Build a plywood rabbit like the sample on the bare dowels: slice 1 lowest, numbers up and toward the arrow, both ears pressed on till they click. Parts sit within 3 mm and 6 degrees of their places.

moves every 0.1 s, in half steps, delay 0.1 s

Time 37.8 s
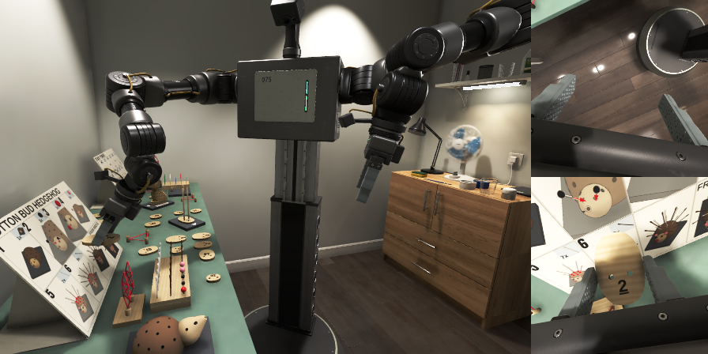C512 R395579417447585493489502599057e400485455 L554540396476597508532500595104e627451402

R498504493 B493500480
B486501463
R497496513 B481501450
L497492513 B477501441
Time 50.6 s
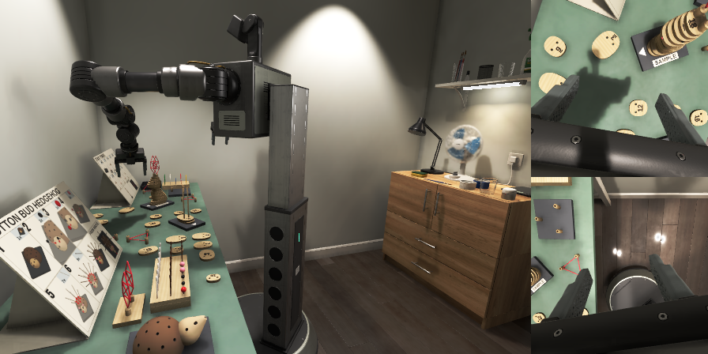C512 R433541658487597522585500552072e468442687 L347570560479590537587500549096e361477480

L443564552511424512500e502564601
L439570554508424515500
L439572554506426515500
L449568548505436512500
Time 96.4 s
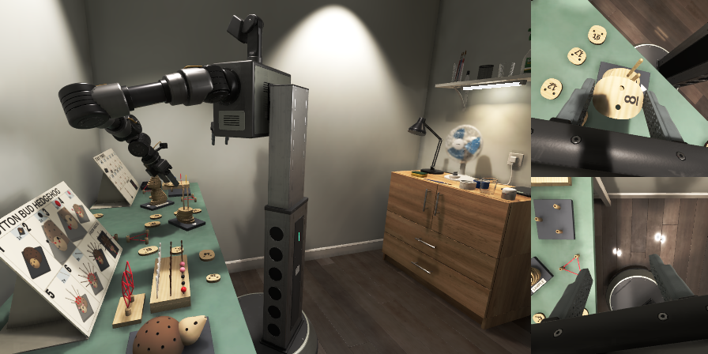C512 R433542658487597522585500552072e468442687 L402572535536581547579500439060e377495444

L506500502
L536502520
L565506534
L564508533e484524534
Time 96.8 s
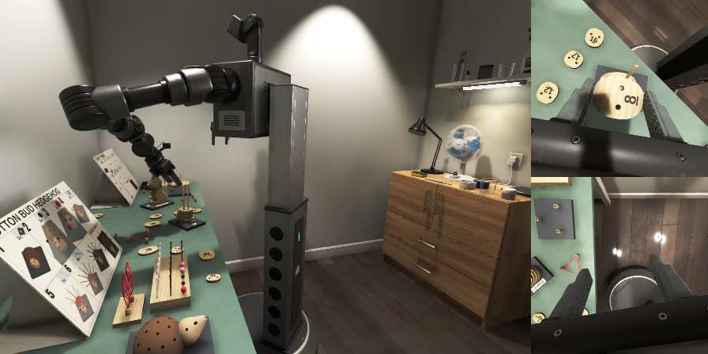C512 R433541658487597522585500552072e468442687 L407572537536581547579500439060e376496445

L542508522
L518508510
L506510502
L501516498
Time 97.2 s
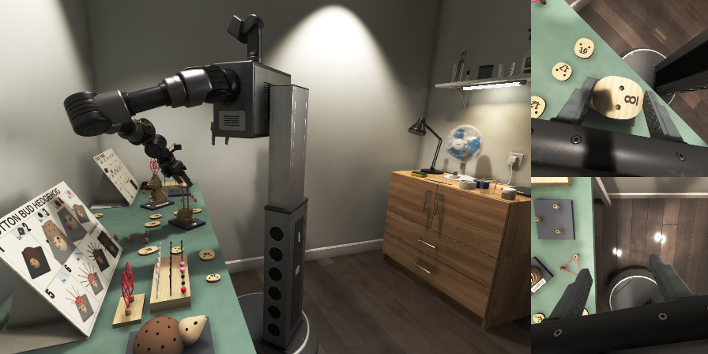C512 R433542658487597522585500552072e468442687 L415574541536581547579500439060e374500451

L500526500
L500552500
L500580500
L500594500
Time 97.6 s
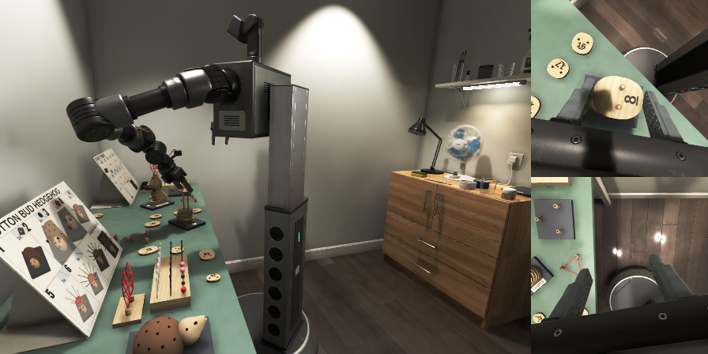C512 R433542658487597522585500552072e468442687 L415582541536581546579500439060e375504452

L498592499
L498568499
L500538500
L500516500
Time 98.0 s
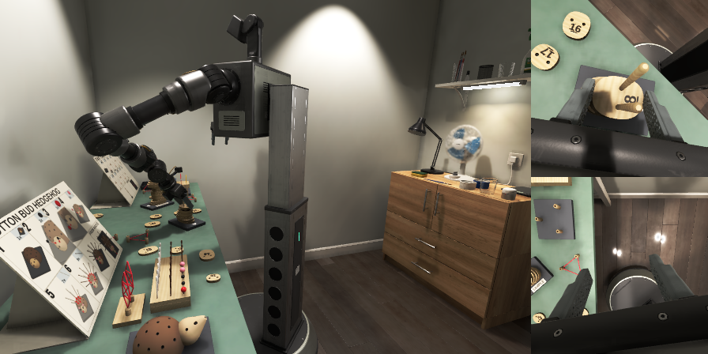C512 R433542658487597522585500552072e468442687 L415599541536581547579500439060e379514454

hold
hold
L501500498500500500515
hold
L500500500
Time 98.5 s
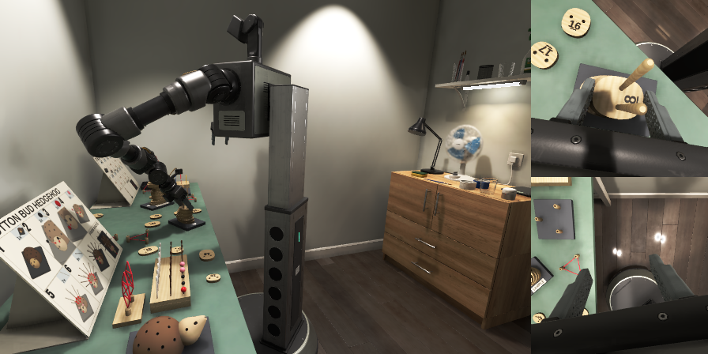C512 R433542658487597522585500552072e468442687 L415600541536581547579500439061e379515454

hold
L496498499500498500500
L475490487500496500500
L447480476501490498500
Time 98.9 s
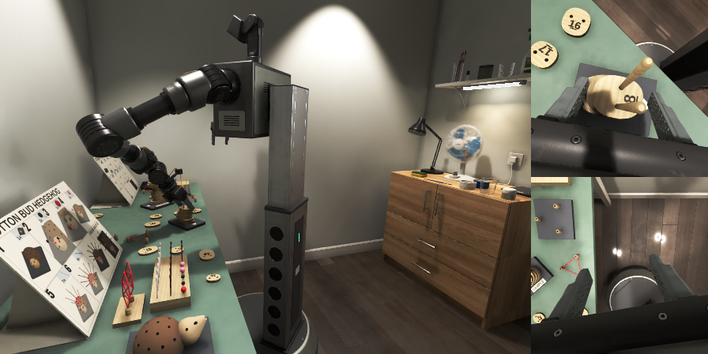C512 R433542658487597522585500552072e468442687 L414600541536581547579500439075e379515454

L409470481501470498500e502456460
L382466495501452498500e504458461
L369468507502440501500e506468468
L364474516502432501489
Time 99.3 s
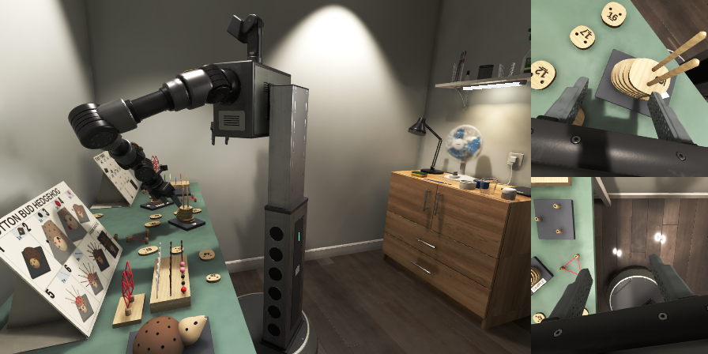C512 R433541658487597522585500552072e468442687 L397595538526580554590500456075e380507446

L363476523503426500500
L367482524503426500500
L369486526502424501500
L369488526502422501500
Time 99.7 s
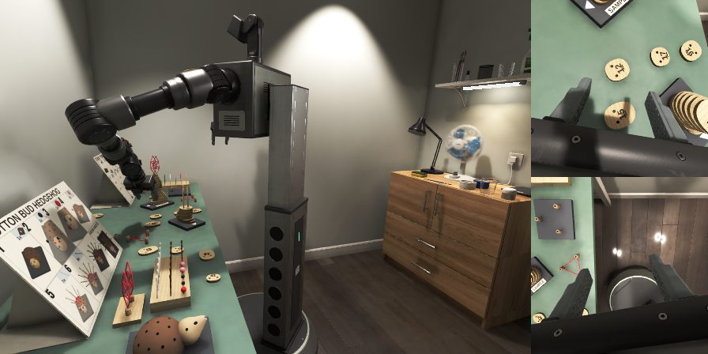C512 R433542658487597522585500552072e468442687 L369590542497579561600499506064e380506444

L370492527502422501500
L373498527502422504500
L373504529502422504500e471526578
L375510528500422503500
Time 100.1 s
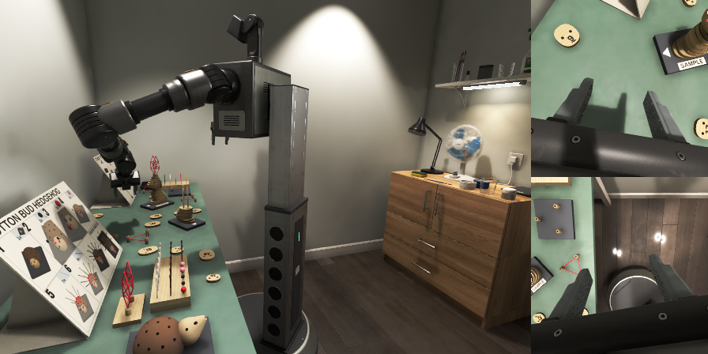C512 R433542658487597522585500552072e468442687 L341588547464578551581499558064e377510453

L373520529500424503500
L378534530500426503500
L394554526499434502500
L411568522497438503500
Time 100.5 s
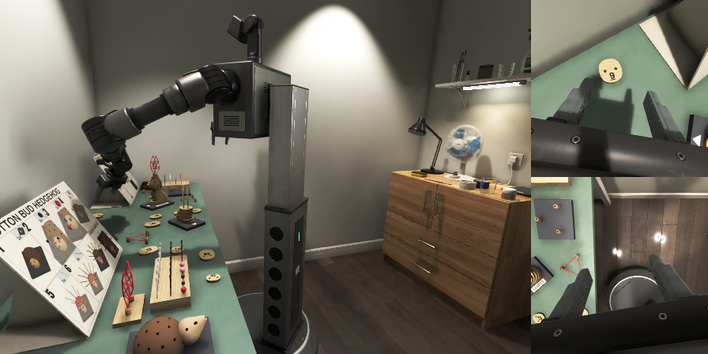C512 R433542658487597522585500552072e468442687 L315592553442577526540499592064e372516475

L443576512497450503500
L474572507499464502500
L492550501499478502500
hold
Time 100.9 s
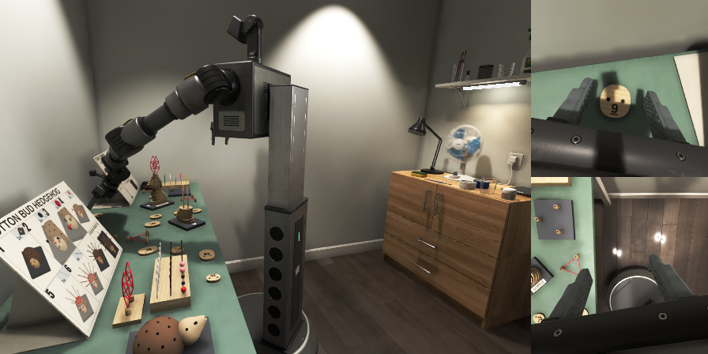C512 R433542658487597522585500552072e468442687 L301607556436577503504500600064e375525501

L503504500
hold
hold
hold
